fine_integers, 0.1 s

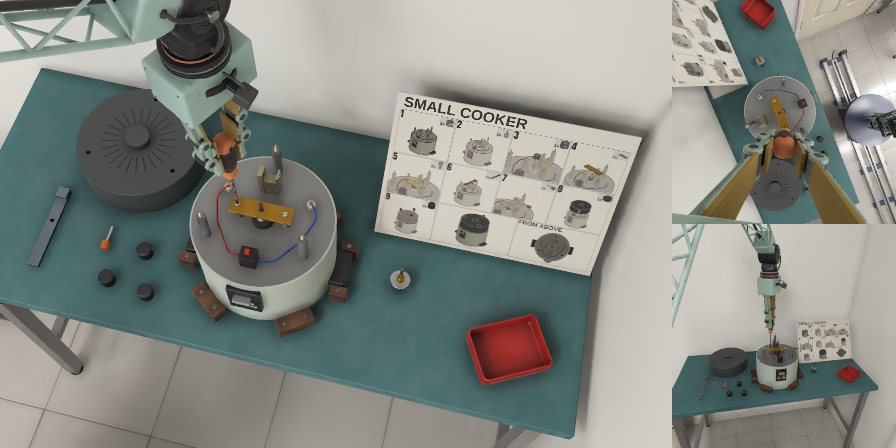R 729 -370 1118, 0 -2 -100, -87 50 -1, 32. Base. Camera 168 -679 2141, 43 10 -90, 24 -97 0
72861,-36976,111804,15652,-27094,260,3156,0,0,0

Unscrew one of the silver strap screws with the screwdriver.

72740,-36898,111554,20154,-23919,274,23,2,-5,1
